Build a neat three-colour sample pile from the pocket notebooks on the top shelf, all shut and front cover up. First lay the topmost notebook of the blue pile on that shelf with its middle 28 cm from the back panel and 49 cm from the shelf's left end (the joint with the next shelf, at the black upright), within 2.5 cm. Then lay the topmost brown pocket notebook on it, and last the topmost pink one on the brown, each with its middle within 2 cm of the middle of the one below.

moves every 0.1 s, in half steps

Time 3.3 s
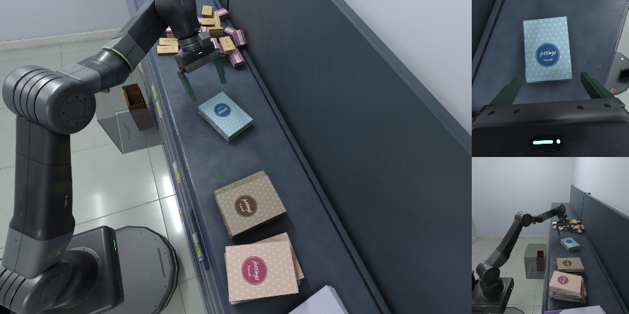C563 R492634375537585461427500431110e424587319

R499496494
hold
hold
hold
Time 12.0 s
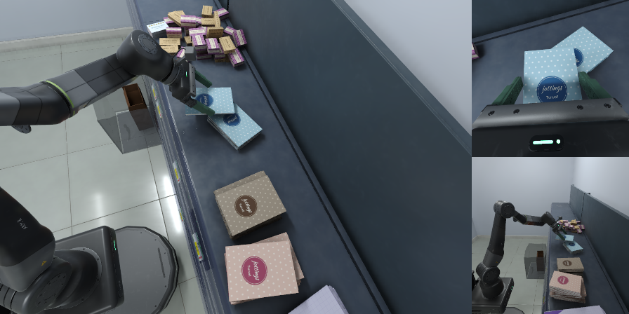C563 R493636370571570511516499401104e412563288

R466508521500466500500
R465512520500466500500
R466516521501466502500
R470520517501470502500
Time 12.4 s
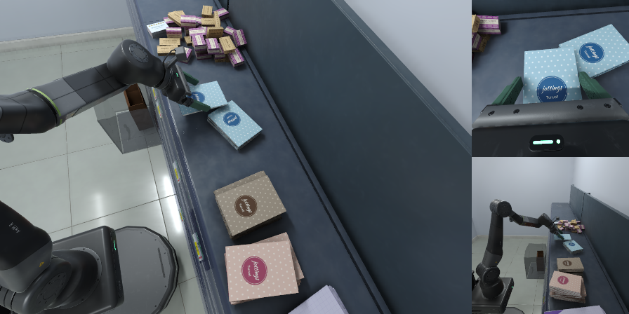C563 R486638375565570529541499409104e409561284

R479522512502478499500
R487520506502486499500
R494512501
hold
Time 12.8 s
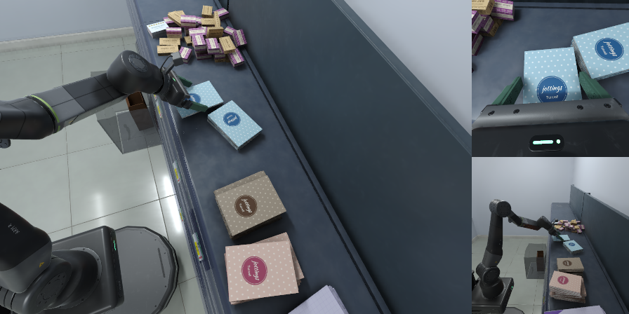C563 R483643378562570537552499414104e409560284

hold
R500498496
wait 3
R501496497
hold
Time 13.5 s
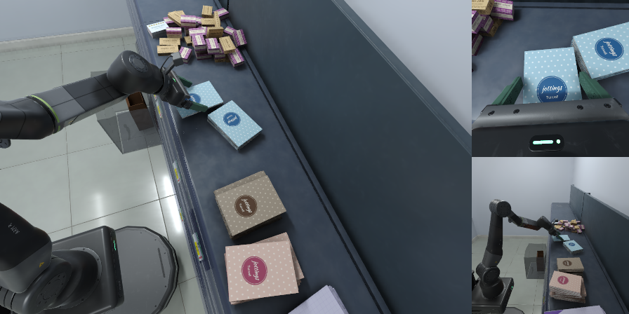C563 R483643378562570537551500414104e409560284

hold
hold
R500508496
R500518496
R498524496
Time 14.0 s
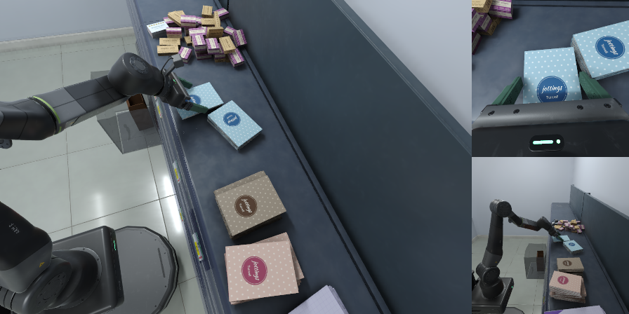C563 R483645377562570536551499414104e410561285

R498526496
R498520496
R500514496
hold
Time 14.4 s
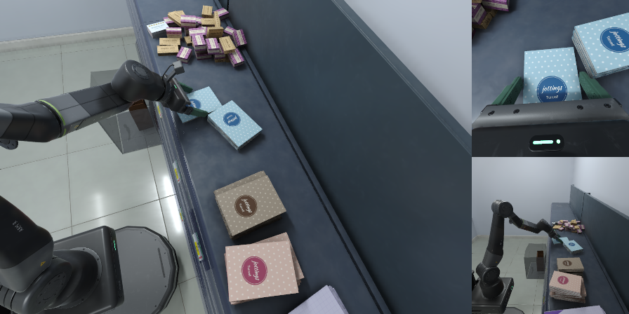C563 R483649377562570536551499414104e411562286

hold
R499500498
hold
R499500498500500500510
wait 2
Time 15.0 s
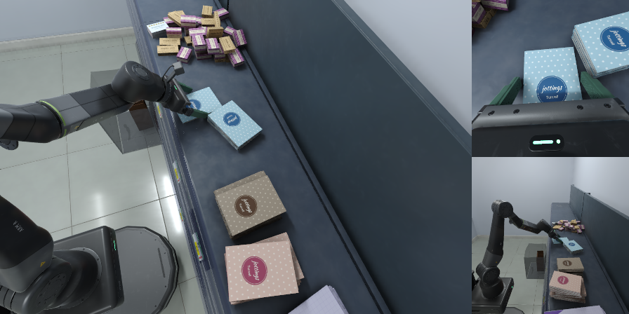C563 R483650377562570536551499414110e411562286

hold
R499496498
R500484496
R501470493
R508456471
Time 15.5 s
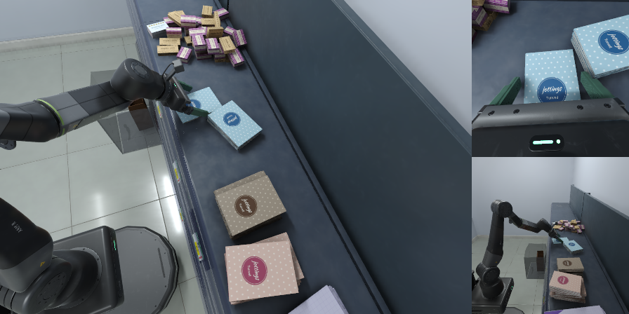C563 R483647377562570537551499414110e410561285

R518450446500502500500
R526452422
R532460411498504501500
R533466405499504503500
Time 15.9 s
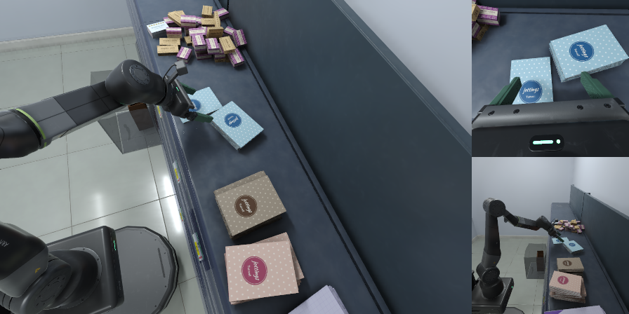C563 R488637362562570535550499413110e408556272

R535470404499504503500
R536472402498504501500
R536474402498504501500
R536478402499504503500
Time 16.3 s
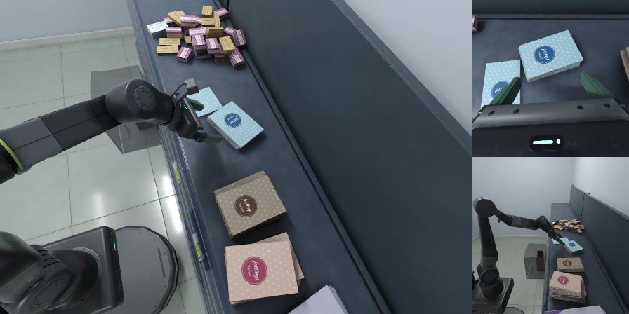C563 R496631342562571533548499412110e404553259

R536480402499506503500
R536480402
R537480403500504500500
R537482403498504501500
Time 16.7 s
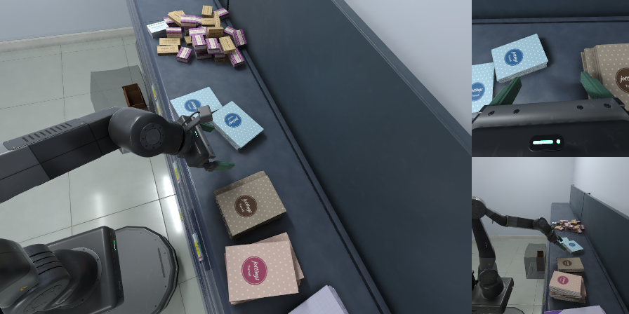C563 R504627320562572532546500411110e400552250

R537484403498504501500
R539486403498504501500
R540486404498504501500
R540490409498504501500
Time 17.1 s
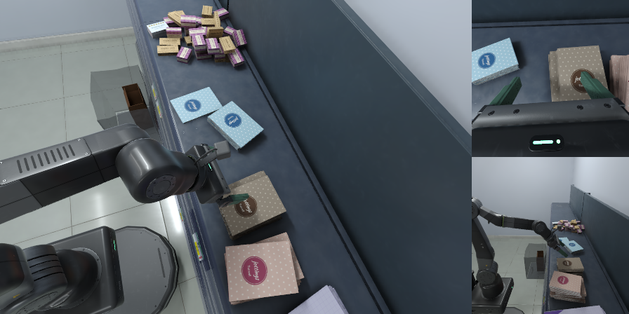C563 R513624300562573530544500410110e397552246

R538496419
R531502440
R521504465498502501500
R510502484
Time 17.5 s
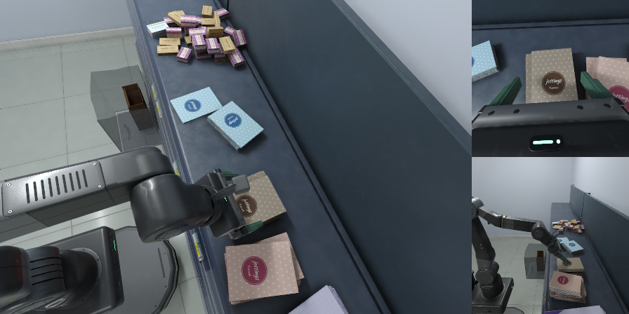C563 R520624286562573529542500409110e398552246

hold
R500500500
hold
hold
